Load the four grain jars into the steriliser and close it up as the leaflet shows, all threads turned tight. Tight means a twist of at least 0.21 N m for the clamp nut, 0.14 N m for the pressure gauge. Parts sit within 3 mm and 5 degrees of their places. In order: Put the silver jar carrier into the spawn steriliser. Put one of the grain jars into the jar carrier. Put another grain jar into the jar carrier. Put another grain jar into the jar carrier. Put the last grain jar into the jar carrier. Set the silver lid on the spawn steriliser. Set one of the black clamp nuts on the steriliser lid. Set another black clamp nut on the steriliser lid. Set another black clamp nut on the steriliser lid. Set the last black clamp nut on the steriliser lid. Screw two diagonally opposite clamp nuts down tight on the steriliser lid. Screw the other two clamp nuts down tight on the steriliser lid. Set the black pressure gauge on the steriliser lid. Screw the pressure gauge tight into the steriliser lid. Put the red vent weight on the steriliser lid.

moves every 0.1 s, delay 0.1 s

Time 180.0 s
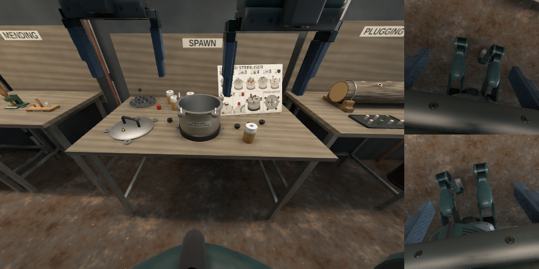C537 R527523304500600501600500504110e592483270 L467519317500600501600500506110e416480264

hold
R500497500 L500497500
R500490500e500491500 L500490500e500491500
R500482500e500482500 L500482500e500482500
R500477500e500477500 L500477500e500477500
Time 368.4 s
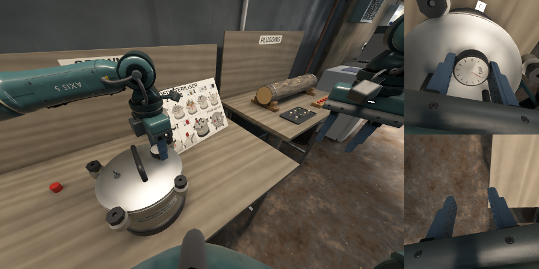C537 R580556310501600500430500571044e630526259 L471572317500600500566500425045e401526291

hold
L500501499
L500501500500496500500
L500501500500477500500
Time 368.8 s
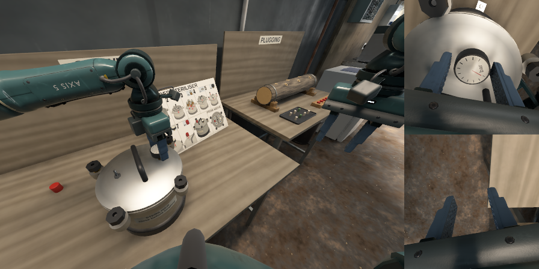C537 R580556310501600500430500571044e630526259 L471571317500600500566500425055e401526291

L500500500500456500500
L500500500500446500500
L501500500500444500500e500490497
L501500500500444500500
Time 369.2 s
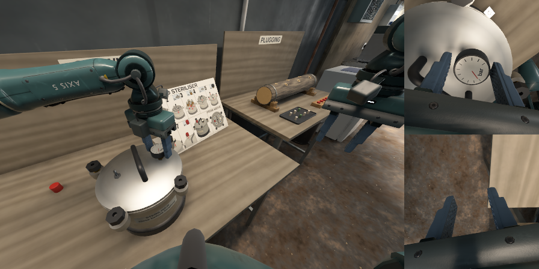C537 R580556310501600500430500571044e630526259 L471571317500600500594500467055e401525290

L500500499500444500500
L500500500500444500500
L500500500500444500500e500490497
L500500500500444500500
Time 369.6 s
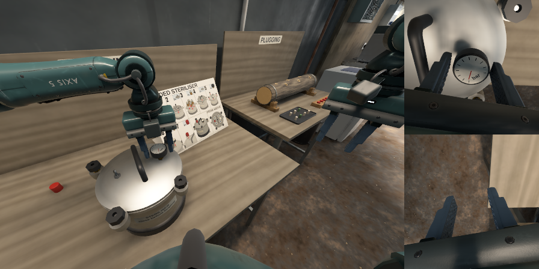C537 R580556310501600500430500571044e630526259 L471571317500600500589500546055e401522289

L500500499500444500500
L500500500500444500500e501490496
L500500500500444500500
L500499500500445500500
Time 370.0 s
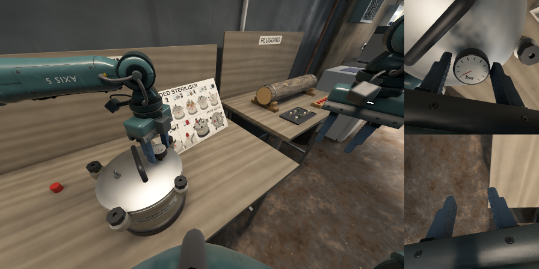C537 R580557310501600500430500571044e630527259 L471572317500600500527500596055e402518288

L500500500500444500500
L500500500500444500500e503488496
L501500500500444500500
L500499500500444501500
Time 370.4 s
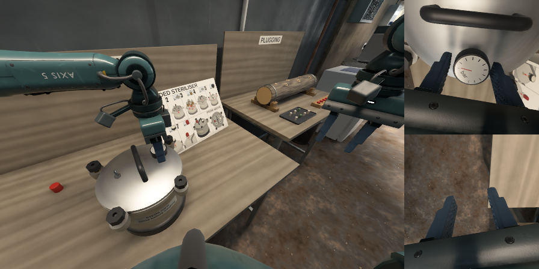C537 R580556310501600500430500571044e630527259 L471572317500600500448500586055e402513286

L500500500500444500500
L500500500500444500500e504487495
L500500500500445500500
L500500500500445501500
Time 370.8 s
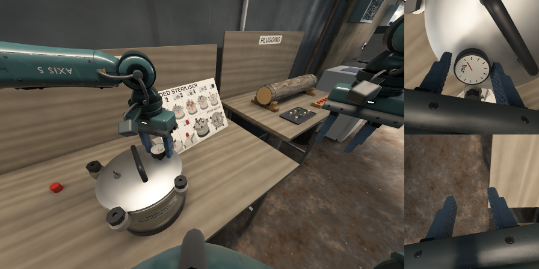C537 R580556310501600500430500571044e630527259 L471572317500600500402500521055e404509285

L500500500500447500500
L500500500500466500500
hold
L500500500
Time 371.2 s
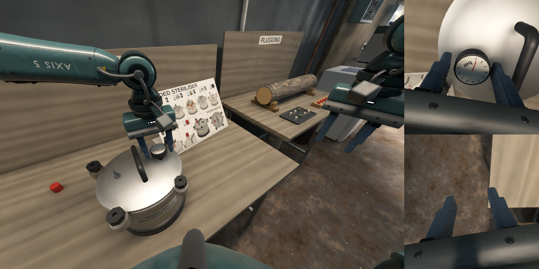C537 R580556310501600500430500571044e630527259 L471572317500600500411500454055e405505283

L500500500500500500496
hold
hold
L500500500500500500496
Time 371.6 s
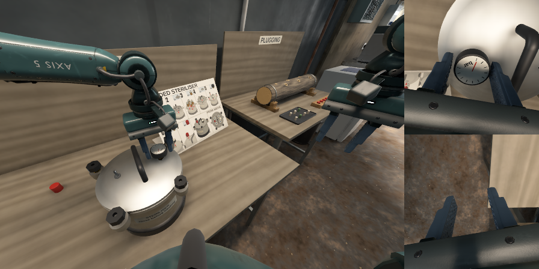C537 R580556310501600500430500571044e630527259 L471572317500600500412500452051e405504283

hold
L500500500500500500496
Le501497499
L501500500500500500496
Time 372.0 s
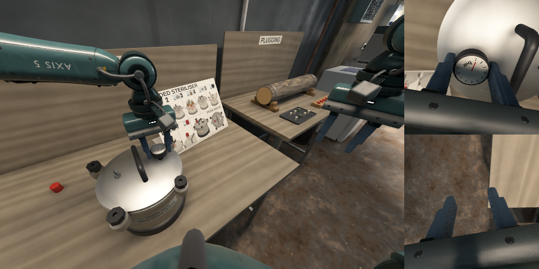C537 R580556310501600500430500571044e630527259 L471572317500600500412500452045e405504283

L501500500500504500500
L501500500500522500500
L501500500500542500500
L501499500500552499500
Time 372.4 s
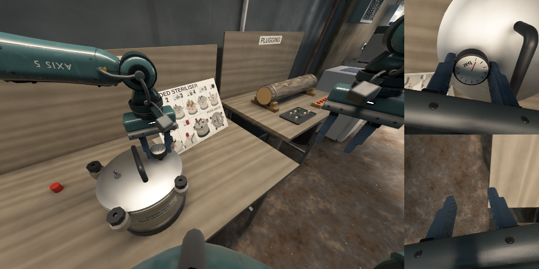C537 R580557310501600500430500571044e630527259 L471572317500600500407500464045e405505283

L501499500500554499500e496511504
L501499500500554499500
L501499501500554499500
L501499500500554499500
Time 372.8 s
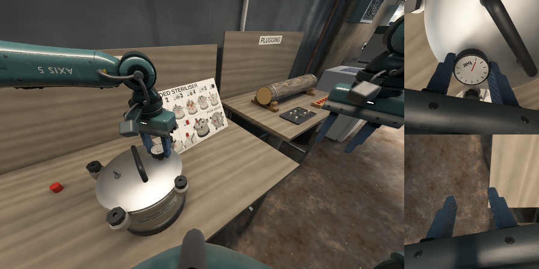C537 R580557310501600500430500571044e630527259 L471572317500600500408500538045e403510285

L501499500500554499500e498509503
L501499500500554499500
L501499500500554499500
L501499500500554499500
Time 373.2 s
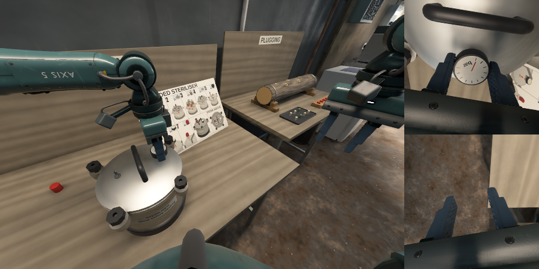C537 R580556310501600500430500571044e630527259 L471572317500600500461500592045e402514287

L501499500499554499500e499508503
L501499500499554500500
L501499500500554500500
L501499500500554499500
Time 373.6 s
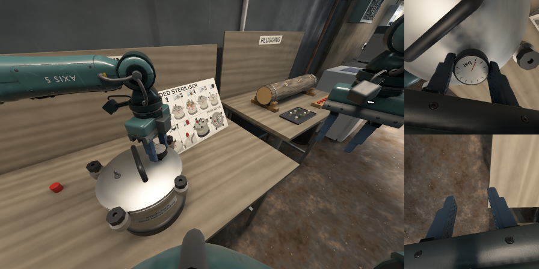C537 R580556310501600500430500571044e630527259 L471572317500600500538500593045e402518288

L501499500499554499500e499507502
L501499500500554500500
L501499500500553500500
L500499500500553500500
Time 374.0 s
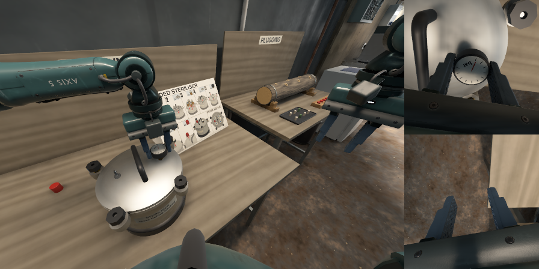C537 R580556310501600500430500571044e630527259 L471572317500600500592500539045e401522289

L500499500500554500500
L500499500500554500500e501505502
L500499500500554500500
L500498500500554500500
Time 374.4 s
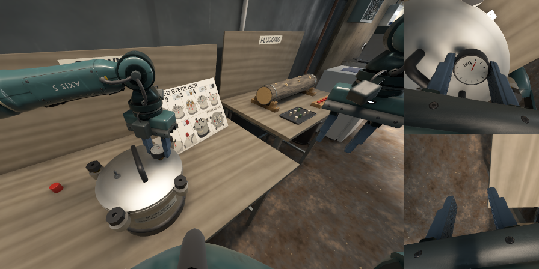C537 R580556310501600500430500571044e630527259 L471572317500600500593500463045e401525290

L500498500500550500500
L500498500500532500500
hold
hold
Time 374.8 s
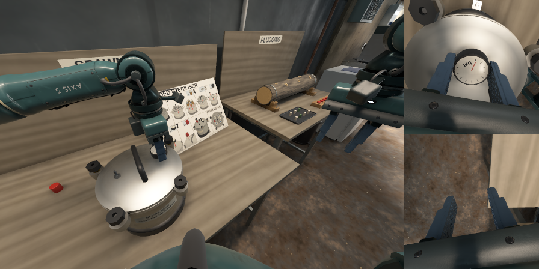C537 R580556310501600500430500571044e630526259 L471572317500600500550500414045e401528291

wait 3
L499497500
L499496500
hold
hold
L499496500500500500510
hold
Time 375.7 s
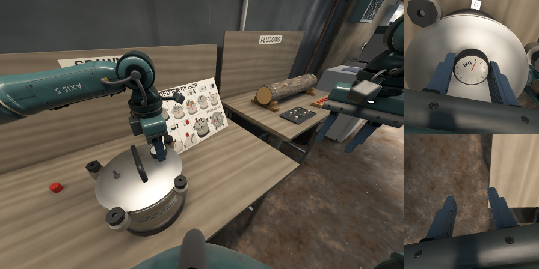C537 R580556310501600500430500571044e630526259 L471572317500600500549500413046e401528291

hold
hold
L500501500500490500500e500496499
L500501500500469500500
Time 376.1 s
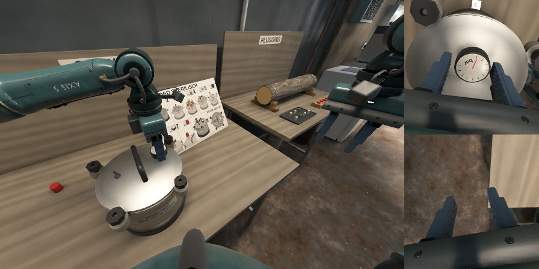C537 R580556310501600500430500571044e630527259 L471571317500600500550500413055e401528291

L500500500500451500500
L501500500500445500500e500490497
L500500500500444500500
L500500500500444500500
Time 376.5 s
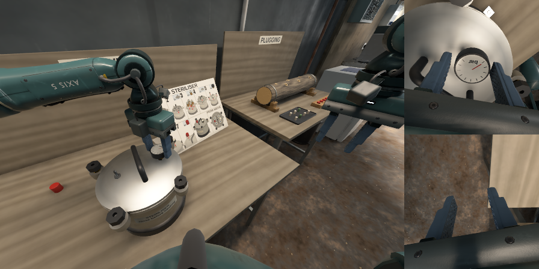C537 R580557310501600500430500571044e630527259 L471571317500600500594500465055e401525290

L500500500500444500500
L500500500500444500500
L500500500500444500500e501490497
L500500500500444500500
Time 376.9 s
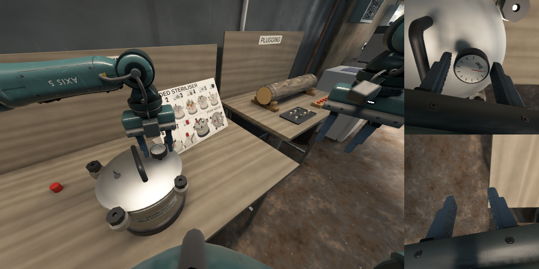C537 R580556310501600500430500571044e630527259 L471571317500600500590500544055e401522289

L500500500500445500500
L500500500500445500500e502490497
L500499500500444500500
L501500499500444500500
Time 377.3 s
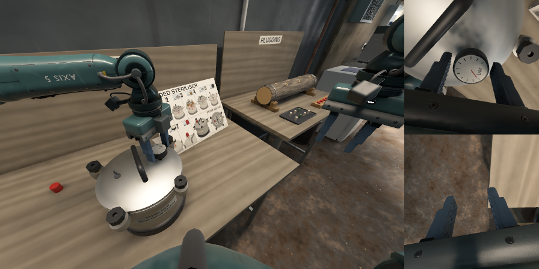C537 R580556310501600500430500571044e630527259 L471571317500600500530500596055e402518288

L500500500500444500500
L500500500500444500500e503488496
L500500500500444500500
L500500500500444500500
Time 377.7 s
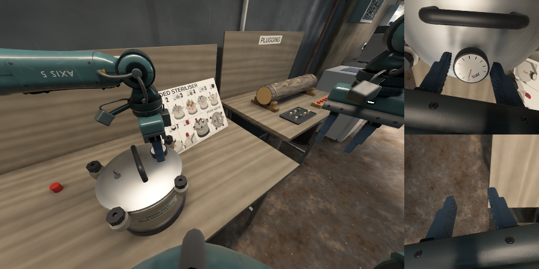C537 R580556310501600500430500571044e630527259 L471571317500600500451500587055e402514287

L500500500500444500500
L500500500500444500500e504487495
L500500500500445501500
L500500500500444501500
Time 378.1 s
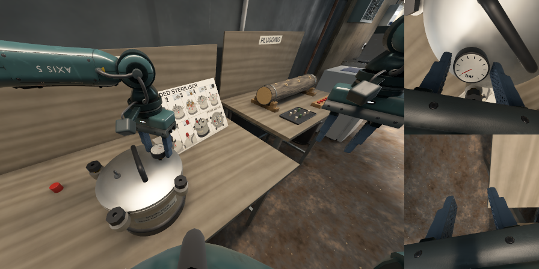C537 R580556310501600500430500571044e630527259 L471571317501600500403501524055e403509285

L500500500500454500500
L500499500500476500500
L500500499500493500500
L500500500
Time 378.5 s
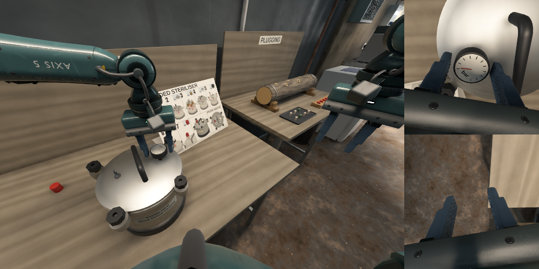C537 R580556310501600500430500571044e630527259 L471571317500600500404500472055e405506283

L500500500500500500496
hold
L500500500500500500496
hold
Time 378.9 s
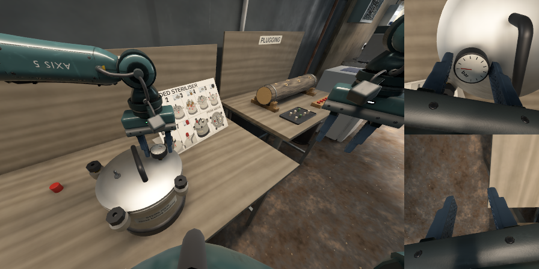C537 R580556310501600500430500571044e630527259 L471571317500600500404500472047e405505283

L500500500500500500496
hold
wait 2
L500500500500511500496
L500500500500532500500e498505502
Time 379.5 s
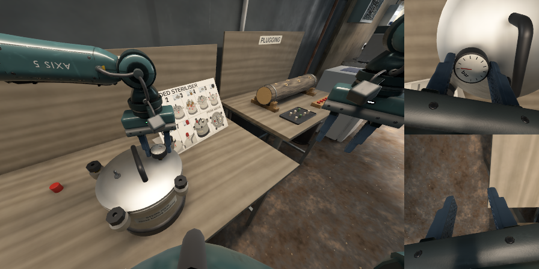C537 R580556310501600500430500571044e630527259 L471571317500600500404500472045e405505283

L500500500500549500500
L500500500500555500500
L500500500500556500500
L500500500500556499500e497511504
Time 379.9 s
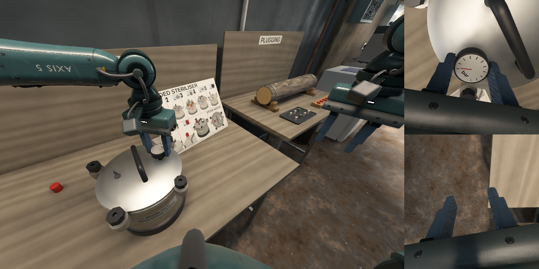C537 R580556310501600500430500571044e630527259 L471571317500600500405500531045e403509285

L500500500500556499500
L500500500500556500500
L500499500500556500500e498509503
L500499500499556500500
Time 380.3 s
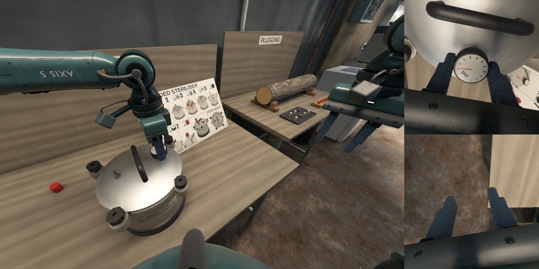C537 R580556310501600500430500571044e630527259 L471571317500600500458500591045e402514287

L500499500500556500500
L500499500500556499500e498509503
L500499500499556499500
L500499500500556500500
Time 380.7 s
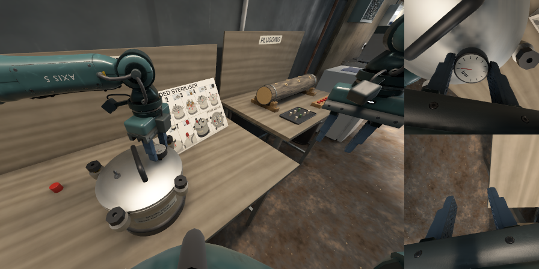C537 R580556310501600500430500571044e630527259 L471571317500600500537500593045e401518288

L500499500500557500500e500508503
L500499500500556500500
L500499500500556500500
L500499500500556500500e500507502
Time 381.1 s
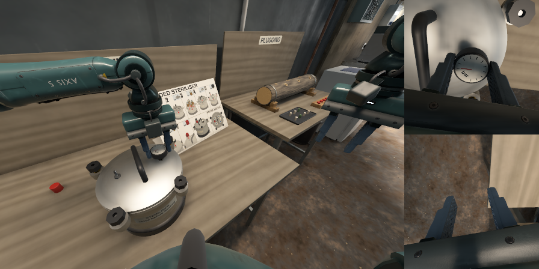C537 R580557310501600500430500571044e630527259 L471572317500600500593500536045e401522289

L500499500500556500500
L500499500500556500500
L500499500500556500500e500506502
L500499500500556500500
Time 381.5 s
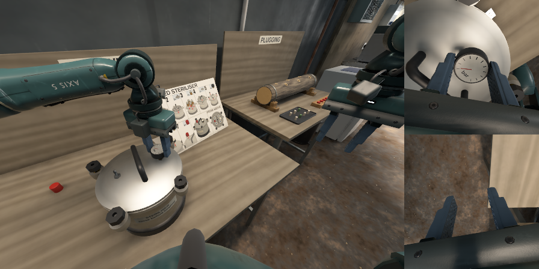C537 R580556310501600500430500571044e630527259 L471571317500600500590500457045e401526290

L500499500500546500500
L499499500500525500500
hold
hold
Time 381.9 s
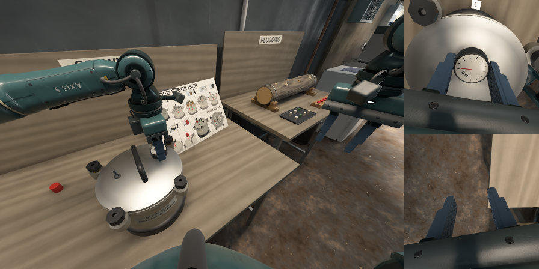C537 R580556310501600500430500571044e630527259 L471571317500600500548500412045e401528291

L500499500500499500510
L500499500500499500509
hold
L500500500
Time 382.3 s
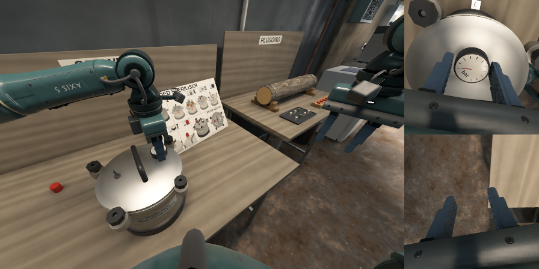C537 R580556310501600500430500571044e630527259 L471571317500600500548500412054e401528291

L500500500500498500500
L500500500500480500500
L500500500500458500500e500493498
L500500500500446500500
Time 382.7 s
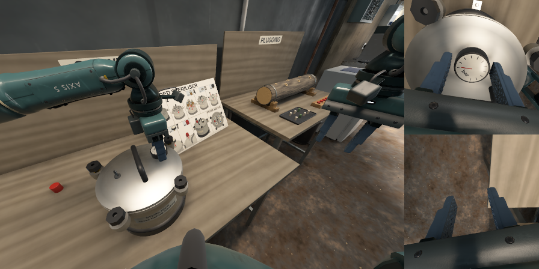C537 R580556310501600500430500571044e630527259 L471571317500600500557500418054e401528291

L500500500500445500500
L500500500500444500500e499491497
L500500500500444500500
L500500500500444500500
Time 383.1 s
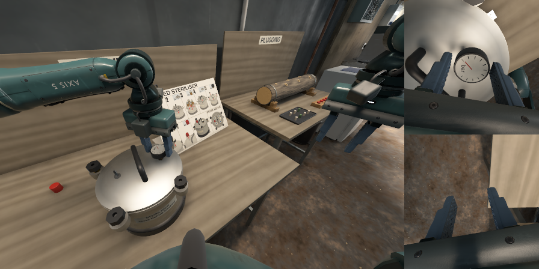C537 R580556310501600500430500571044e630527259 L471571317500600500599500483054e401524290

L500500500500444500500e500491497
L500500500500444500500
L500500499500444500500
L500500500500444500500e501492497
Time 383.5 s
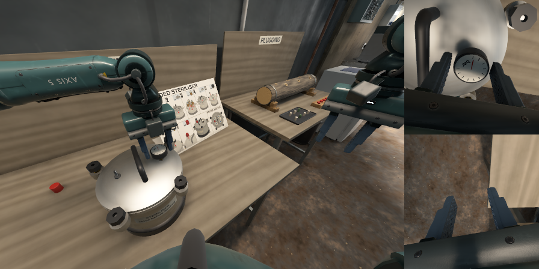C537 R580557310501600500430500571044e630527259 L471571317500600500579500561054e401521289

L500500500500444500500
L500500500500444500500e501489496
L500500500500444500500
L500500500500444500500
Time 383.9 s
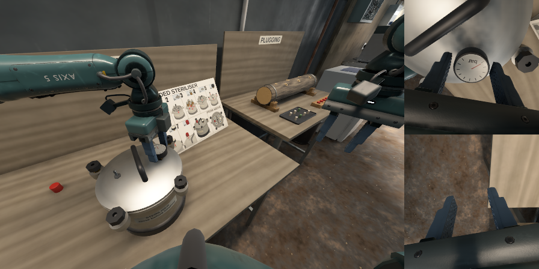C537 R580556310501600500430500571044e630527259 L471571317500600500510500599054e402517288

L500500500500444500500
L500500500500444500500e503487495
L500499500500444500500
L500499500500444501500
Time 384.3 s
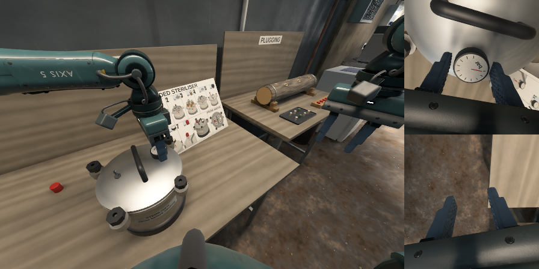C537 R580557310501600500430500571044e630527259 L471571317501600500435501576054e402513286

L500500500500444501500
L500500500500444500500
L500500499500447500500e504487494
L500500500500464500500
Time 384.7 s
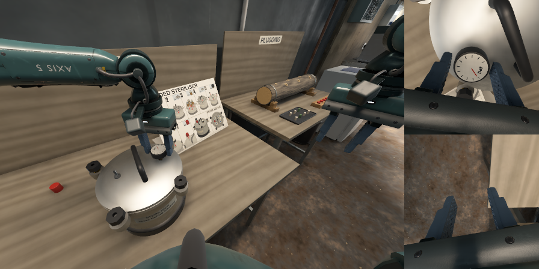C537 R580556310501600500430500571044e630527259 L471571317500600500400500504054e404508284

L501500500500486500500
hold
L500500500500500500496
hold
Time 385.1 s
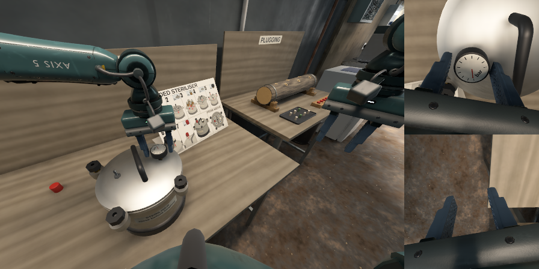C537 R580556310501600500430500571044e630526259 L471571317500600500404500473054e405505283

L500500500500501500496
hold
L500500500500500500496
hold
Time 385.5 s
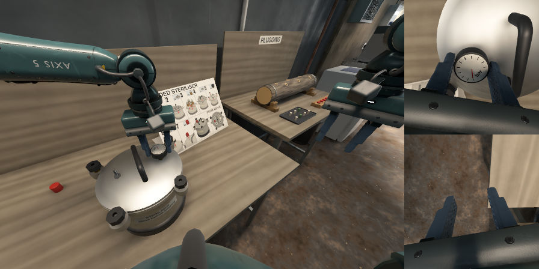C537 R580556310501600500430500571044e630526259 L471571317500600500404500473046e405505283

L500500500500502500496
L500500500500520500500
L500500500500540500500
L500500500500551500500
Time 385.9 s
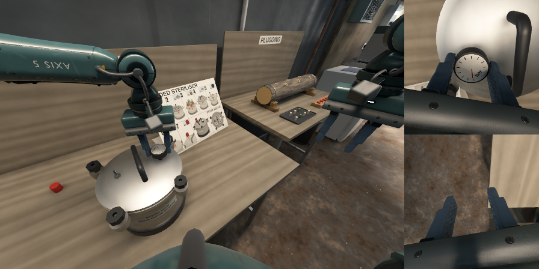C537 R580556310501600500430500571044e630526259 L471571317500600500401500484045e404506283

L500500501500553500500e497509504
L500500501500554499500
L500500500500554499500
L500500500500553499500
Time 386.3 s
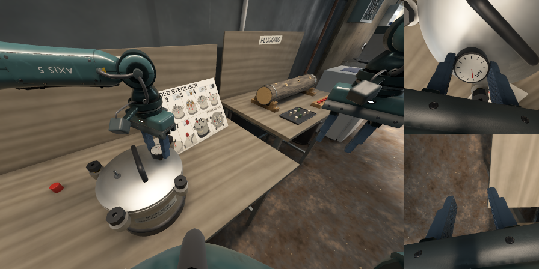C537 R580556310501600500430500571044e630527259 L471571317500600500417500556045e403511286

L500499500500553499500e499508503
L500499500500554500500
L500499500500553500500
L500499500500554500500
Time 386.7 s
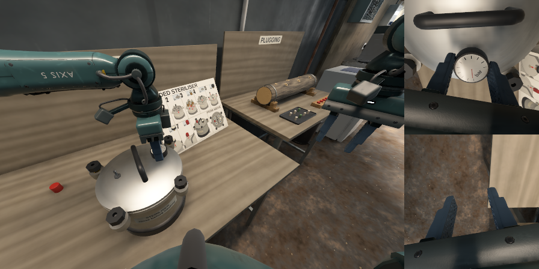C537 R580556310501600500430500571044e630527259 L471571317500600500480500598045e402515287

L500499500500554500500e499508503
L500499500499553500500
L500499500500554500500
L500499500500554500500e499508502
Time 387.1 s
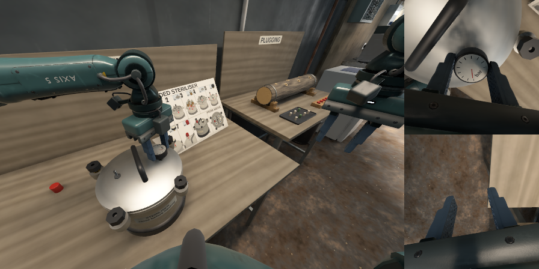C537 R580556310501600500430500571044e630527259 L471571317500600500555500584045e401519288

L500499500500553500500
L500499500500553500500
L500499500499554500500e499506502
L500499500499554500500
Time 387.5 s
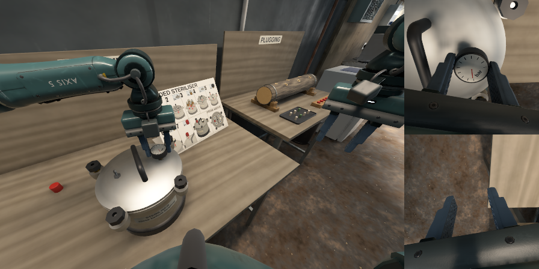C537 R580556310501600500430500571044e630526259 L471571317500600500598500521045e401523290

L500499500500553500500
L500499500500547500500
L500499500500540500500
L499499500500534499500e499503500
